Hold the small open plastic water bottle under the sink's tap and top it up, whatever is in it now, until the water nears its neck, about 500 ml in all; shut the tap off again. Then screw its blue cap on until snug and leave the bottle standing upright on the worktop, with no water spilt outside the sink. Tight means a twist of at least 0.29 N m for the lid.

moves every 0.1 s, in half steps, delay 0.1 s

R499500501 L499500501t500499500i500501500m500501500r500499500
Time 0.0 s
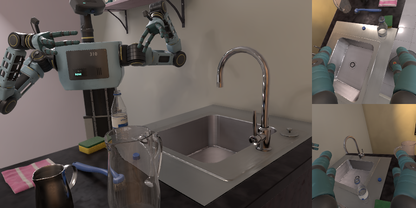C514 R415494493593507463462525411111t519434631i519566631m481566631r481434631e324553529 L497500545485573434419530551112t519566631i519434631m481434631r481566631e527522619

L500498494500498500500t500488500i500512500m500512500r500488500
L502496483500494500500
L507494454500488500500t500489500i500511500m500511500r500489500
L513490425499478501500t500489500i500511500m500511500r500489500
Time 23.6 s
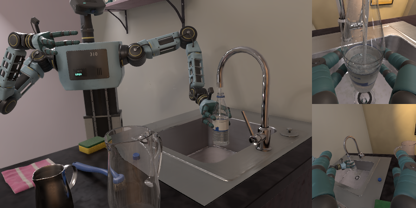C514 R415494493593507463462525411111t519434631i519566631m481566631r481434631e324553529 L561580497526532409404499473052t519533631i519465631m481463631r481535631e540496586

hold
hold
hold
hold
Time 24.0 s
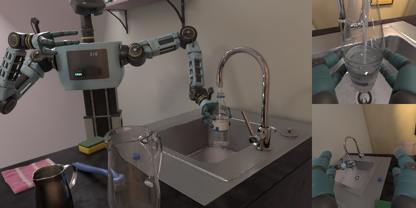C514 R415494493593507463462525411111t519434631i519566631m481566631r481434631e324553529 L561580497526532409404499473052t519533631i519465631m481463631r481535631e540496586

hold
hold
hold
hold
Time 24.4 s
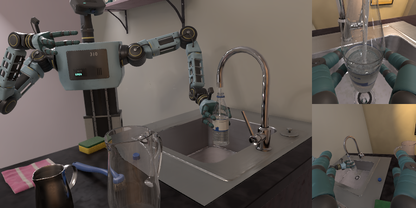C514 R415494493593507463462525411111t519434631i519566631m481566631r481434631e324553529 L561580497526532409404499473052t519533631i519465631m481463631r481535631e540496586

hold
hold
hold
hold
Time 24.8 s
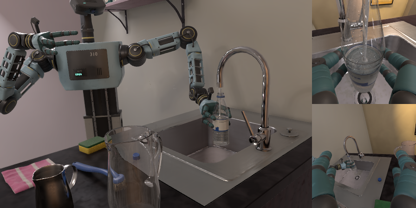C514 R415494493593507463462525411111t519434631i519566631m481566631r481434631e324553529 L561580497526532409404499473052t519533631i519465631m481463631r481535631e540496586

hold
hold
hold
hold
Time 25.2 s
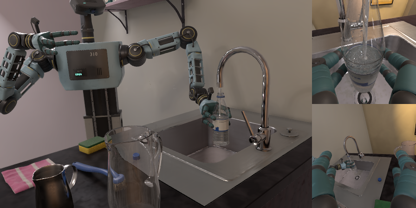C514 R415494493593507463462525411111t519434631i519566631m481566631r481434631e324553529 L561580497526532409404499473052t519533631i519465631m481463631r481535631e540496586

hold
hold
hold
hold
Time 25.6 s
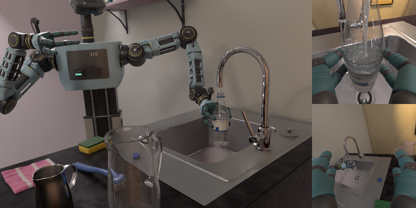C514 R415494493593507463462525411111t519434631i519566631m481566631r481434631e324553529 L561580497526532409404499473052t519533631i519465631m481463631r481535631e540496586

hold
hold
hold
hold
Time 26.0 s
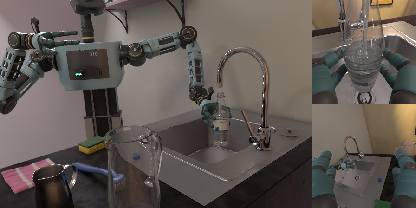C514 R415494493593507463462525411111t519434631i519566631m481566631r481434631e324553529 L561580497526532409404499473052t519533631i519465631m481463631r481535631e540496586

hold
hold
hold
hold
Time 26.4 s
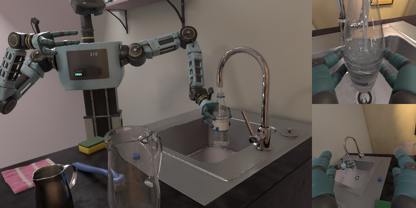C514 R415494493593507463462525411111t519434631i519566631m481566631r481434631e324553529 L561580497526532409404499473052t519533631i519465631m481463631r481535631e540496586

hold
hold
hold
hold
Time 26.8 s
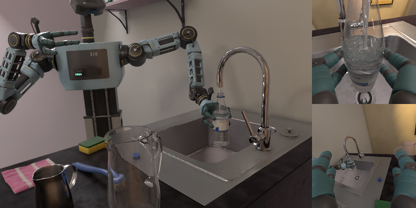C514 R415494493593507463462525411111t519434631i519566631m481566631r481434631e324553529 L561580497526532409404499473052t519533631i519465631m481463631r481535631e540496586

hold
hold
hold
hold
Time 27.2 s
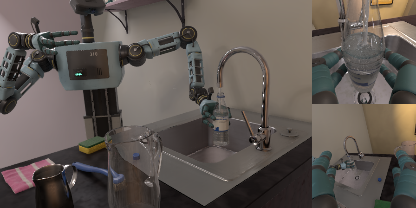C514 R415494493593507463462525411111t519434631i519566631m481566631r481434631e324553529 L561580497526532409404499473052t519533631i519465631m481463631r481535631e540496586

hold
hold
hold
hold
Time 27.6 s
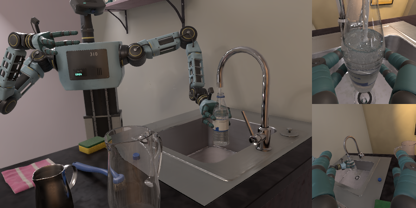C514 R415494493593507463462525411111t519434631i519566631m481566631r481434631e324553529 L561580497526532409404499473052t519533631i519465631m481463631r481535631e540496586

L488496510500504500500
L475496521500510500500
L454494537500518500500
L435492549499526499500
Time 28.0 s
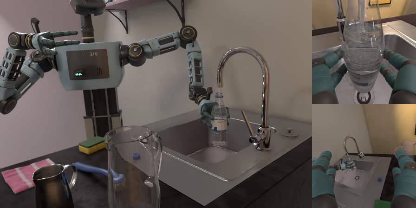C514 R416494493593507463462525411111t519434631i519566631m481566631r481434631e324553529 L559580499523533408403499476052t519533631i519465631m481463631r481535631e540495586

L418486547499534499500
L405476534500538500500
L398466509500540500500
L398458486500540500500
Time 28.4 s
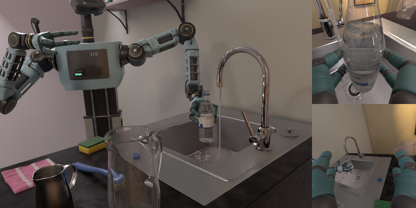C514 R415494493593507463462525411111t519434631i519566631m481566631r481434631e324553529 L545578505506532406400500493052t519533631i519465631m481463631r481535631e538491588

L400454472500540500500
L401452465500538500500
L400454464500538500500
L397458467499538499500
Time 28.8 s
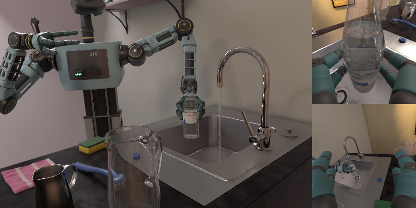C514 R415494493593507463462525411111t519434631i519566631m481566631r481434631e324553529 L531572501488533406401500512052t519533631i519465631m481463631r481535631e536486588

L393464471499540499500
L390470474499540501500
L388476480499540501500
L386484484500538500500
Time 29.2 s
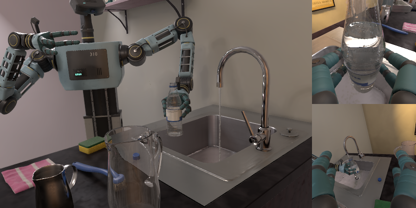C514 R415494493593507463462525411111t519434631i519566631m481566631r481434631e324553529 L514566496468533411406500533052t519533631i519465631m481463631r481535631e536484587

L385490488500538500500
L384494490500538500500
L384496492499538501500
L382498494497538500500
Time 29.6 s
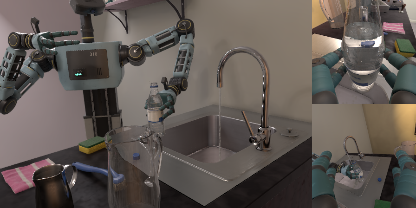C514 R415494493593507463462525411111t519434631i519566631m481566631r481434631e324553528 L493565493448533421416500555052t519533631i519465631m481463631r481535631e538487584

L384500495499538499500
L384500495500538500500
L387502495500536500500
L394504494500534500500
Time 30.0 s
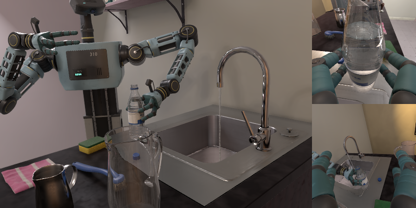C514 R415494493593507463462525411111t519434631i519566631m481566631r481434631e324553528 L474566492433533434430500571052t519533631i519465631m481463631r481535631e541495578

L419514496499526501500
L448522497499516501500
L473528499
L487528502500504500500
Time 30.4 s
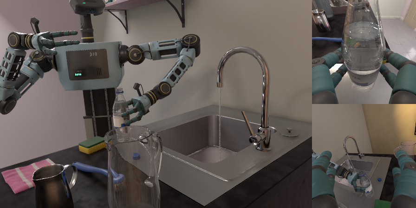C514 R415494493593507463462525411111t519434631i519566631m481566631r481434631e324553528 L462568491424532444440500580052t519533631i519465631m481463631r481535631e543506572

L494518503
hold
hold
L499500504
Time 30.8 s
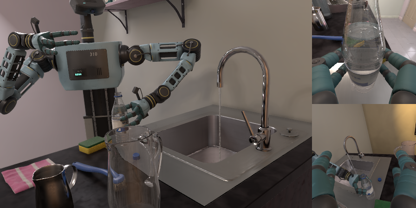C514 R415494493593507463462525411111t519434631i519566631m481566631r481434631e324553528 L460572491423532445442500581052t519533631i519465631m481463631r481535631e543512571

hold
hold
L500496503
hold
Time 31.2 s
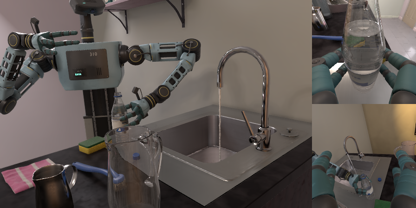C514 R415494493593507463462525411111t519434631i519566631m481566631r481434631e324553529 L460572491423532445442500581052t519533631i519465631m481463631r481535631e543512571

hold
hold
hold
R499502504t500508500i500492500m500492500r500508500 L497500503t500492499i500514498m500514498r500486498
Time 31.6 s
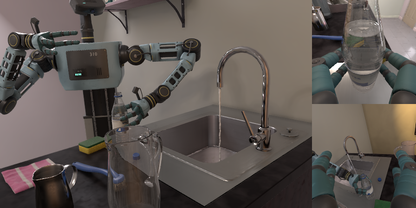C514 R415494493593507463462525411111t519434631i519566631m481566631r481434631e324553528 L460572491423533445442500581052t519533631i519465631m481463631r481535631e543512571

R502508504499500501500t500512500i500488500m500488500r500512500 Lt500498500i500503500m500503500r500497500
R506514505t500511500 L499500504t500502500i500498500m500498500r500502500
R509518505497500503500t500503500i500498500m500498500r500502500 Lt500503500i500496500m500496500r500504500
R511524505497500503500t500509501i500485502m500485502r500515502 Lt500507500i500494500m500494500r500506500
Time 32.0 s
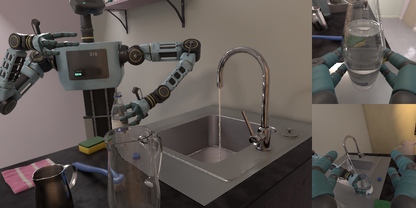C514 R416495493593508463462525411095t519445631i519556632m481556632r481444632e324554529 L460572491423532445442500581055t519535631i519463631m481461631r481536631e543512571

R516532507496500504500t500503500i500496500m500496500r500504500 L502500504t500514500i500488500m500488500r500512500
R520540508496500507500i500498499m500498499r500502499 L507496510t500512500i500491500m500492500r500509500
R524548509496500507500t500503500i500497500m500497500r500503500 L518490516t500506500i500495500m500497500r500506500
R527554509495498509500t500517500i500476499m500476499r500524499 L541478533
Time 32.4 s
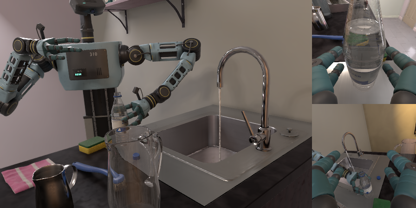C514 R419501494592509463462521410085t519449632i519550632m481550632r481450632e324556531 L461572492423532445442500581078t519548631i519453631m481452631r481546631e543511571

R529556510495498509500t500504500i500493500m500493500r500507500 L558470543
R520542508t500495499i500506499m500506499r500494499 L551472537e488420524
L530482523500498500500e492466523
Le501502525
